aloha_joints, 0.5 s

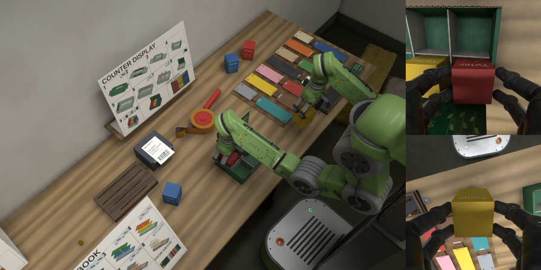R joints -19 -38 68 88 105 164 43, 366 -103 167, 1 -1 -100, 14 99 -1, 50, tips 18 -33 146, 18 33 146, -18 33 146, -18 -33 146. L joints 10 -24 68 56 50 -124 -50, 460 236 81, 1 -10 -99, -9 99 -10, 58, tips 18 37 146, 18 -36 146, -18 -36 146, -18 37 146. Torso joints 779. Base. Camera 25 765 1272, 40 -37 -84, -68 -73 -1
[0.169, -0.415, 1.186, 0.971, 0.864, -2.171, -0.869, 0.46, 0.018, 0.037, 0.146, 0.018, -0.036, 0.146, -0.018, -0.036, 0.146, -0.018, 0.037, 0.146, -0.331, -0.661, 1.194, 1.534, 1.837, 2.857, 0.744, 0.39, 0.018, -0.033, 0.146, 0.018, 0.033, 0.146, -0.018, 0.033, 0.146, -0.018, -0.033, 0.146, 0.779, 0.000, 0.000, 0.000]

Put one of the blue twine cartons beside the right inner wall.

[0.184, -0.449, 1.280, 0.968, 0.925, -2.266, -0.818, 0.46, 0.018, 0.037, 0.146, 0.018, -0.036, 0.146, -0.018, -0.036, 0.146, -0.018, 0.037, 0.146, -0.633, -0.320, 1.088, 1.298, 1.821, 2.880, 0.910, 0.28, 0.018, -0.020, 0.144, 0.018, 0.013, 0.141, -0.018, 0.014, 0.142, -0.018, -0.014, 0.142, 0.779, 0.000, 0.000, 0.000]
